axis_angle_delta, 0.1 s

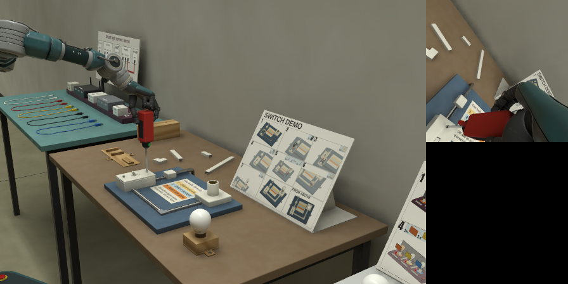R 203 -682 230, -18 -27 -95, 87 -49 -3, 36, tips 11 16 124, 21 65 125, 4 68 125, -10 43 56, -22 42 51. Base. Camera -1173 -1684 688, 84 45 -31, 47 -88 -1

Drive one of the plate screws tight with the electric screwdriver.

position: -0.2 0.0 -0.8; rotation: 0.68 0.72 -0.13 0.6; gripper: 2.1; thumb: 0.4 4.9 -1.9; index: -0.1 -2.6 -1.1; middle: 0.1 -2.3 -1.0; ring: 0.0 0.0 0.0; little: 0.0 0.0 0.0
base: 0.0 0.0 0.0
